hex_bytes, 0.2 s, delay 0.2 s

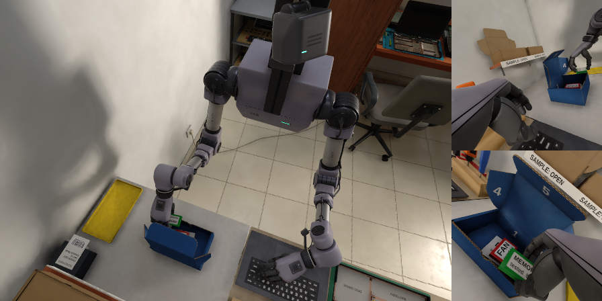R -216 994 306, 0 100 0, -19 0 -98, 41, tips 15 18 124, 23 74 125, 5 74 125, -13 74 122, -33 70 109. L 168 977 135, -54 84 10, 75 42 51, 29, tips 15 -25 125, 22 -69 126, 5 -69 126, -13 -69 122, -33 -70 109. Base. Camera 1921, 1 84 54, 100 -1 0

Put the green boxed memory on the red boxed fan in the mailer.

8D1914828800800800B9C800800800800800800800800800800800800800800800800800800800800800B34800800800800800800800800800800800800800800800800800800
